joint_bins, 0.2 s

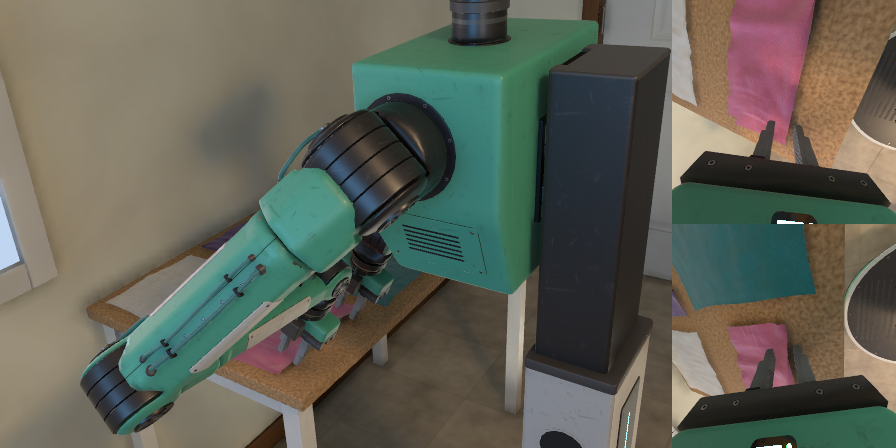R joints 44 34 -95 127 16 -92 5, 373 -88 28, 42 0 -91, -91 0 -42, 27. L joints 43 33 -95 127 15 -93 6, 374 85 30, 43 1 -90, -90 -1 -43, 27. Torso joints 726. Base. Camera -358 859 779, 56 -71 -43, -81 -59 -8

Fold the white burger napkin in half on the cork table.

130 128 133 133 139 122 126 72 131 128 132 133 140 123 127 72 128 128 128 128
